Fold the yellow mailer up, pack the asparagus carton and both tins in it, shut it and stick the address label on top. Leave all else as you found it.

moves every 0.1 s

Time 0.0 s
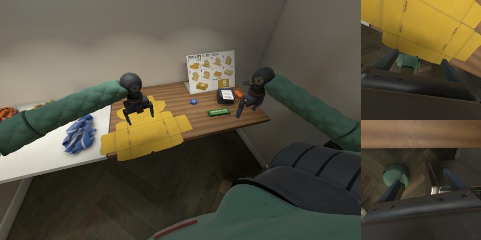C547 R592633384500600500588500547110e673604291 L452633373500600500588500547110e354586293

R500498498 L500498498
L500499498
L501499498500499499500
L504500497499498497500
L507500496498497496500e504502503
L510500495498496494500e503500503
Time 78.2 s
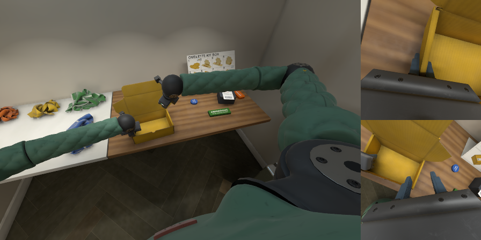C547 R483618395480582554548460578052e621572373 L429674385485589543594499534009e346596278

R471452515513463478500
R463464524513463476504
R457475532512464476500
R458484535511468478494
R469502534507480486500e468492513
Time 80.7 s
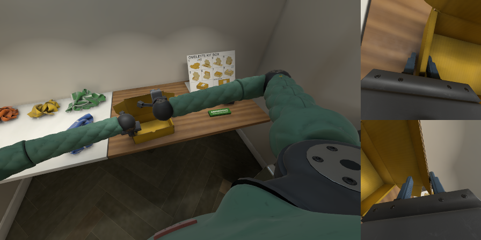C547 R468614401467538586486408536043e608582378 L429674385485589543594500534026e347596278

R536492486468501489505
R548505499473501492500
R555517511479502494505 L500500498501500500503
R559525519483502495500 L502487492
R558525520485502496504 L505469483501500500504e493487498
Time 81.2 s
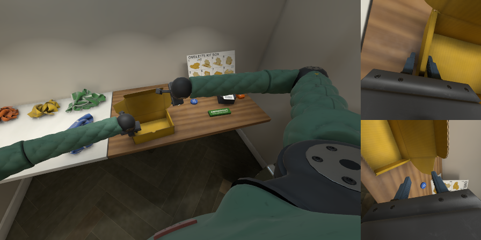C547 R494621405476573564477432570057e630573367 L430671383485589543594500534030e346596277

R558524519485502496500 L505454477502502500500e488479495
R557524518485502496505 L502450476501505500500e485477491
R558524518485502495500 L488454477502515499500e474471476
R558524518485502495505 L472459481503529498500
R554522517485502496500 L462465485504536497500
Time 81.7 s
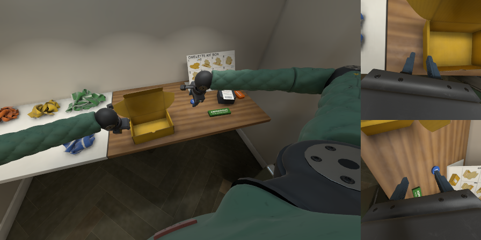C547 R524634415484589542475455586067e649565352 L423648372500587549600497505030e332581265

R550520516487502496500 L462469489504537497500
R546518515488502496505 L468474495503535497503
R545519515488502496500 L474476505503533497500e487468481
R542517514489502497500 L481478513503531497500e494469496
R540516513490501497505 L486481519503529498500e500482506
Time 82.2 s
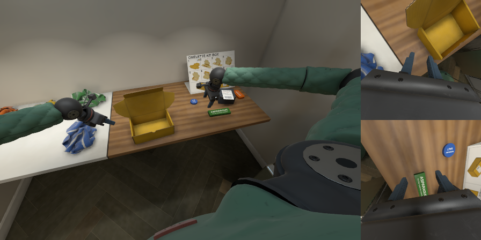C547 R548644424491597522476476594077e657562345 L410636375533584544585494447033e321564248

R539514512490501497500 L489482525503528498500e506497516
R537513511491501497500 L492483530504528498500e511518522
R539514511490502497505 L492483534504530498500e518539529
R544516513489502496500 L492482537504533497500e527554538
R544516513489501496500 L493483536504532497500e532545546
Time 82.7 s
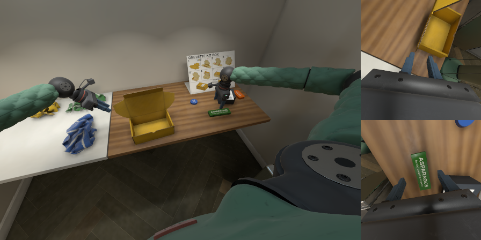C547 R569654431496600503478496597082e659562343 L405628392555580524545496411033e327575258

R528510508493501498500 L496490522503521498500e523525533
L499494507e512509518
hold
R499495496
hold
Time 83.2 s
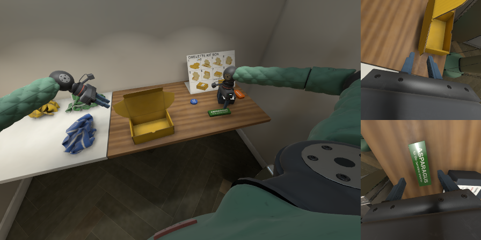C547 R574655431497600499479500598082e658562342 L404626395559579519533497406033e332580264

hold
L500501501
R500500501 L500502501
hold
L499498498
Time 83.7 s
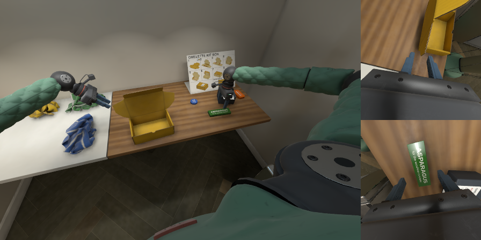C547 R574656432497600499479501598082e658562342 L405627396559579518533497406033e332581264

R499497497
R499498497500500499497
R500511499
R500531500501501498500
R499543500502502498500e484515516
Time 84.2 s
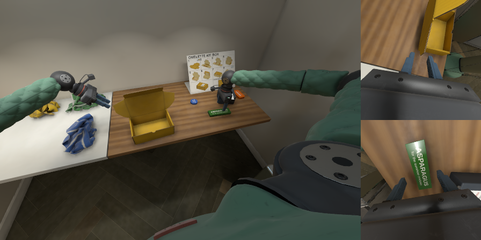C547 R574664432499600499480501598079e657564344 L405626396559579519534497406033e332581265

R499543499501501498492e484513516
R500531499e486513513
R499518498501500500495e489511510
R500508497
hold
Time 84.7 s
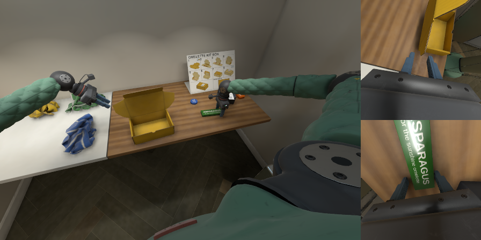C547 R574677432500600500480500598066e653567347 L405626396559579519534497406033e332581264

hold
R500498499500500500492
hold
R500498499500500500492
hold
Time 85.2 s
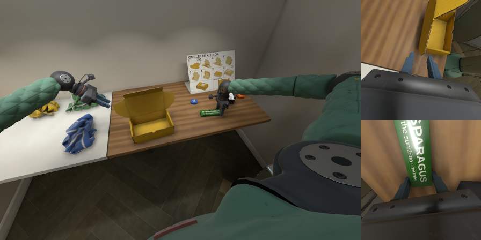C547 R574677432500600500480500598054e653567347 L405627396559579519534497406033e332581264

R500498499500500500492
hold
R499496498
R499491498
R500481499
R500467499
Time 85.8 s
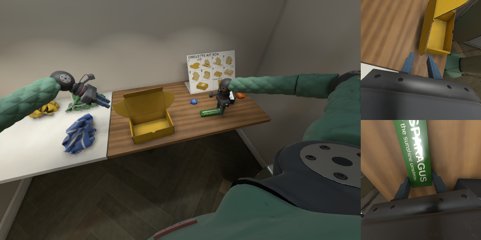C547 R574672432500600500480500598053e654567346 L405626396559579519534497406033e332581264

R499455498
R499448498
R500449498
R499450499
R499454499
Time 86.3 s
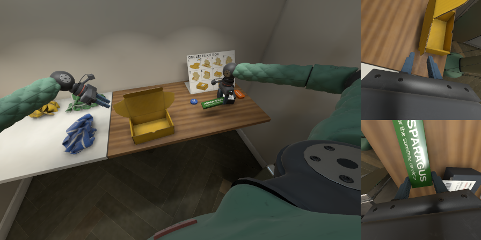C547 R574647432500600500480500598052e659561342 L404626396559579519534497406033e332581264

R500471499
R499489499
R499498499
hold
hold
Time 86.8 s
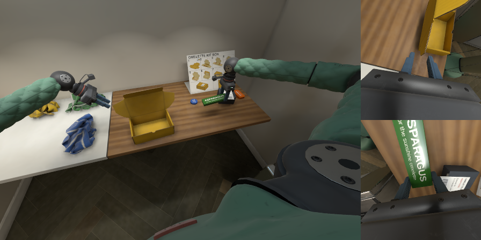C547 R574643432500600500480500598052e659559341 L405627396559579519534497406033e332581264

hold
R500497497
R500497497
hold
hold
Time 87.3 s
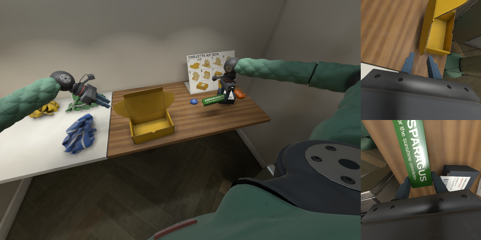C547 R574643432500600500480500598052e660559341 L404626396559579519534497406033e332581264

R474498487
R449498476501499500500e481507522
R437498472501497500500
R437496472501497501500
R437498471500498501500
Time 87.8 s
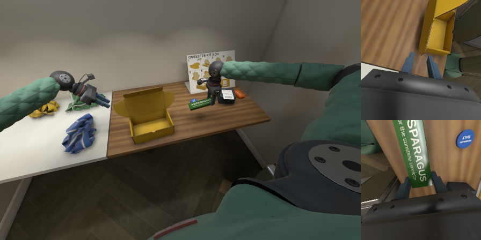C547 R548642420500600502477499597052e653562349 L404626396559579519534497406033e332581264

R437498471500498501500
R439498472501498501500
R438498471501497501500e460514532
R439498471e457513532
R437498471501498500500e452515533
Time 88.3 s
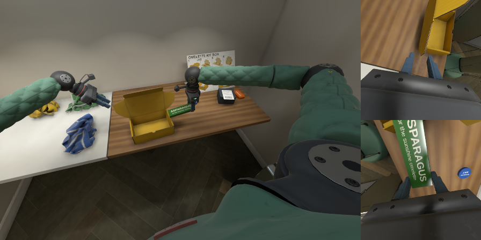C547 R515643406500600503474497596052e637568363 L405627396559579519534497406033e332581264

R437498472501497501500e450518531
R438497474501497501500e447516530
R437497475500498501500e444515529
R435498477501498501500e439515528
R437499480501498501500e437514525
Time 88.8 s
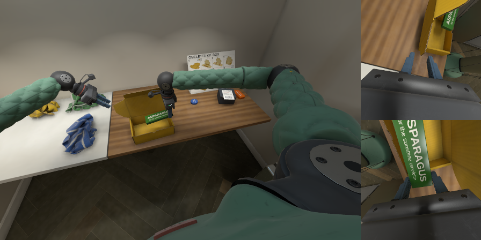C547 R483643394499600504469496595052e612575377 L405627396559579519534497406033e333581264

R437500480501497501500
R443511482
R454524485
R474539491500499500500
R492549496
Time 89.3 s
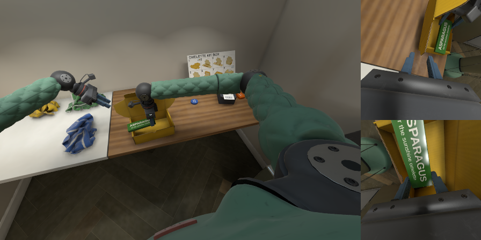C547 R460655388499600504467496594052e588584384 L406627396559579519534497406033e334580264

R501554499e490525495
R503552499501500501492e490523495
R503540499
R502524500501500499512
R501509500
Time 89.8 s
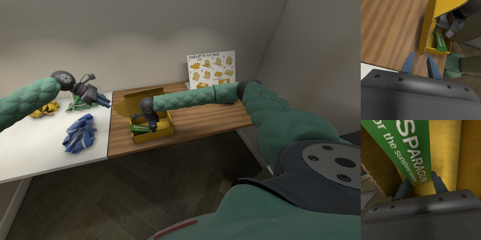C547 R460674388498600504467496594051e586594382 L405626396559579519534497406033e333581265

hold
hold
R500497500
R501487499
R501474499
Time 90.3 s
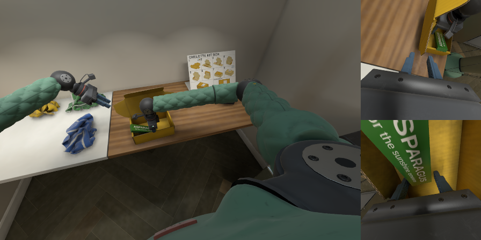C547 R461675387499600505467495594064e586594381 L406627396559579519534497406033e333580264

R500456499
R503445499500501500503e501477507
R518450504500504500500
R537464510500509500505
R554482514499513500500
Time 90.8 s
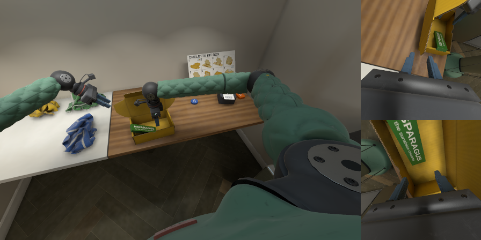C547 R471651390499600505475495597069e595583382 L406626396559579519534497406033e334580264

R563492517499515500500
R565498519499516500500e551490481
R563498522500516500503e547488480
R562499527500516500500e544489479
R558500530499516500500e536491481
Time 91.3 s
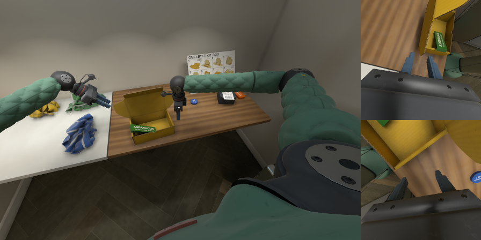C547 R503651403499600504504496600072e623576371 L405626396559579519534497406033e332580265

R555500534499516500500e530491483
R555500537500516500503
R555500536500516500500
R555501536500516500500
R556500538500516500500
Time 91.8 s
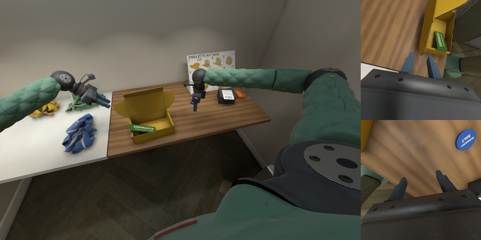C547 R532652422500600503533497595075e640571360 L405626396559579519534497406033e332581264

R554500536500515500503e512494491
R556500537500516500500e509494493
R555499537500516500500e506497495
R555500536500516500500e504498497
R554500536500516500503
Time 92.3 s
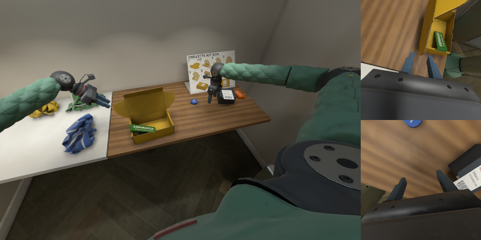C547 R561653442500600502558498581081e648566353 L405626396559579519534497406033e332580264

R555499537500516500500
R555499537500516500500
R554500535500515500500
R555500536500516499503
R553500536500516500500e485505514
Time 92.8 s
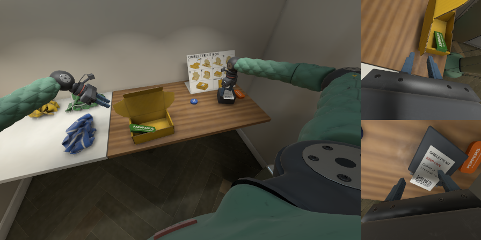C547 R590654462500600500579500561084e649567352 L405626396559579519534497406033e332581264

R554500537500516500500
R554499537500515500500
R554500536500515499503
R555499537501516499500
R551499534501515499500
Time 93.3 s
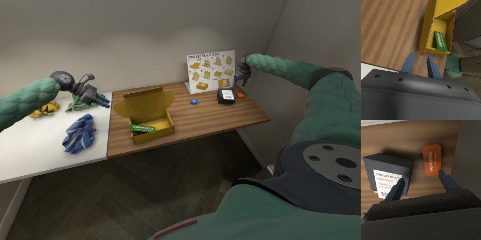C547 R619655482500600500593501536087e642570358 L404627396559579519534497406033e332581264

R532499520500510499500
R511498506
R500497499501500499500 L500498498500500500500
hold
R499501498501500500497e485504511 L500500494500500502506
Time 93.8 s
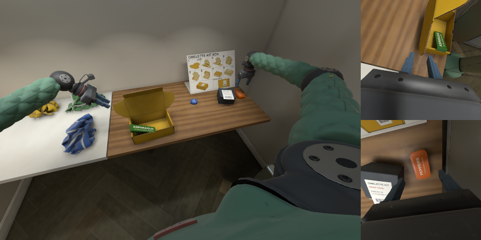C547 R625655485500600500595500531087e638571361 L405626395558579519534497406033e332581264

R499519499501499500497 L504508478498500510500
R500537500501499500497 L508515459495500518512
R500544499 L510518449494500523500e494477498
R500538498501500500492 L511519449494500525507
R500526498 L520521458493501527500
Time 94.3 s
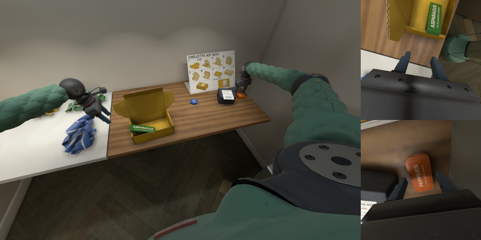C547 R625674486500600501595500532073e633578363 L409636375527596511534502406052e328571259

R500515498501500499492 L530522472493501528505
R500506499 L540520491493501527500
R499501498500500500492 L543516507494500524505e548490572
R499498498 L545514515494500523500e557490575
R499497498500500500492 L546514516494500523505e564494573
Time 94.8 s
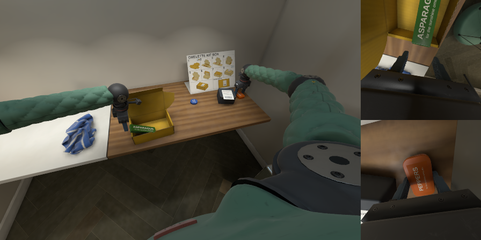C547 R625677486500600501595500532058e631580364 L430646374482598500532506405067e345564287

L546513515495500522500e569498568
L545513515495501522505e575502563
L545512516495501522500e581502559
L543511514495500520500
R500490498 L528506508497500513500
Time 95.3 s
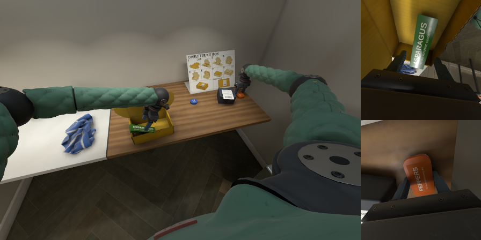C547 R624677485500600501595500532057e631580363 L453653382448585491529508405072e380563316

R499481498
R498465497
R497452497e495488507
R499447498e495486507
R500449499e494488506
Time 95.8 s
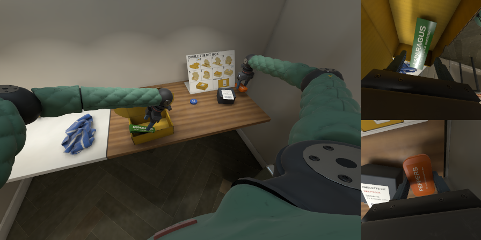C547 R624657485500600501595499532057e637572360 L453653383446584492528509405072e384563318

R501451499e494491506
R500455500e492492507 L501499500
R499470499
hold
hold
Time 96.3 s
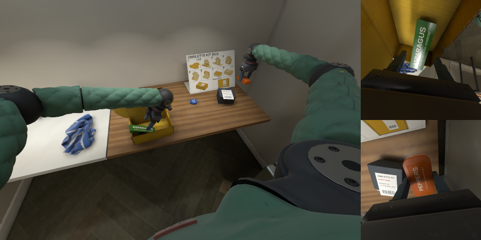C547 R624643485500600501595500532057e640566358 L453653383446584491528508404072e384563318

hold
hold
R500497498
L500498498
R500496498 L500497497
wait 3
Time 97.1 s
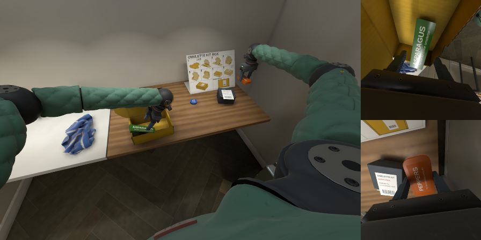C547 R624643485500600501595500532057e640566358 L453653382446584492528509404072e384563318

L493509499498499500497
L487518499497497499500
L485522498497497498500
L486520497497498499496
L488518496
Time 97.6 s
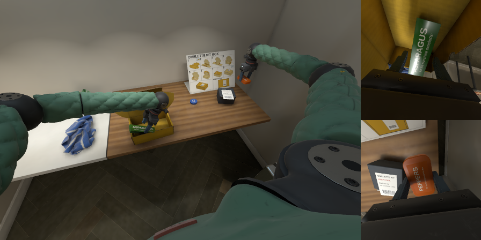C547 R624643485500600501595500532057e640566358 L449660382448584486532504405065e382569317

L490515496500500500492
L494509496
L497502498500500500492
hold
L499499499500500500492
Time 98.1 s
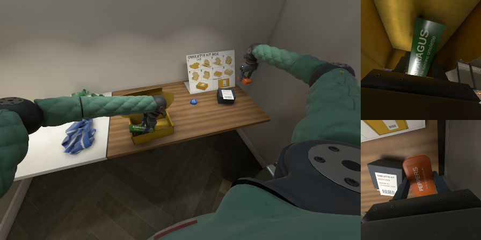C547 R624643485500600501595500532057e640566358 L445666382448584485532503405052e381572316

hold
L501498499501500499500
L508498502502500495500
L515498505503500491500
L518502506505500487500e500510498
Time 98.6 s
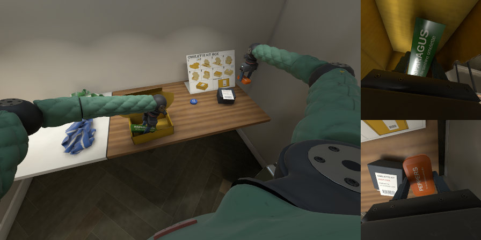C547 R624643485500600501595500532057e640566358 L448666383453587487532503405052e381573315

R500497498 L517506505506500484500
L515511504507500482500
L513512504507500482500
L511513503508500482500
L510512503508500482500
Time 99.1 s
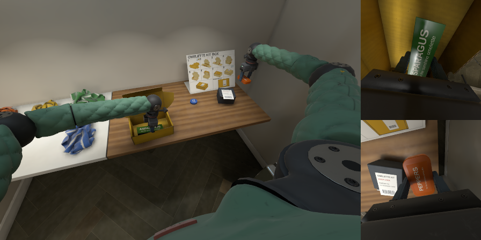C547 R624642485500600501595500532057e640566358 L456671386478598496533504406052e372581308

L507511502507500485500
L504509500505500489512
L502505499503500494500
hold
hold
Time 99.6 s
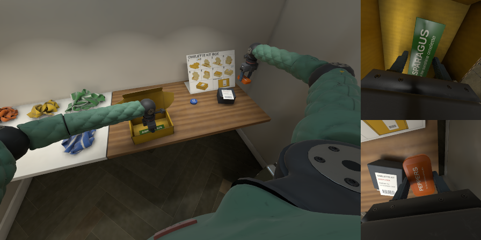C547 R625642485500600501595500532057e640566359 L458676387498600505534505406064e367588302

R496498496500498500500 L500497498
R478497483501493500500 L500488498e505495505
R459497468501487500500 L500475499e503488506
R450497460501484500500 L499456498e500478507
R448497460500483500500 L497443496500500499500
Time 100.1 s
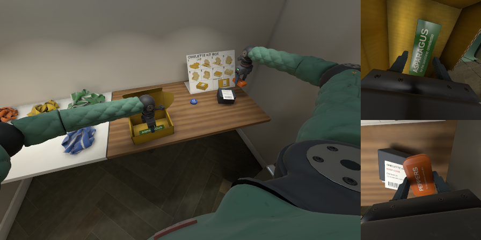C547 R610643475501600502589498546057e647564352 L458667387498600505534506406064e365582302

R447497461500483500500 L482445492501500496500
R446498461500483500500 L465458485502501492493
R445498460500483500500e498501502 L449471478503501488500
R446497460500483500500e496501504 L443480475504500486492
R447497460500483501500e495502505 L440484473504500485500
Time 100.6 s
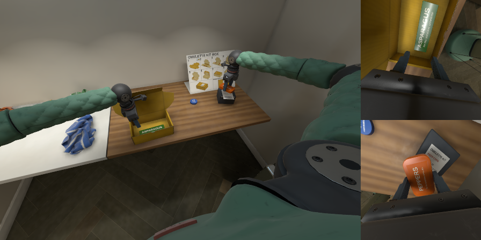C547 R583643456501600503570497571057e652562348 L440647380513599510534505406056e344576284

R448499460500483501500 L441483474504501486492
R448499460501483500500 L441481477505501485500e463504439
R449499461501483500500 L445480485505500484492
R448499461500483500500 L453476510505500483500
R449499462500484500500 L468473536505501483494
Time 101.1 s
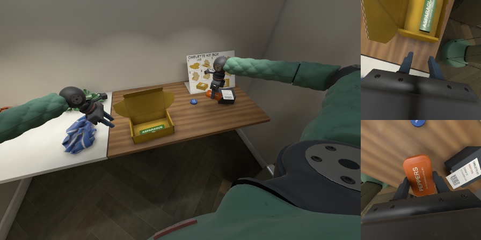C547 R557642437500600505546496589057e651564351 L412637374540590518534503406040e326578255

R448500462500483500500e482508517 L479471554505501484500e514512523
R449500462500483500500e480507518 L487473556505500486500e518510532
R447498461500483500500 L494482536503500491500
R450497461501484500500 L498492512
R469495474501490501500
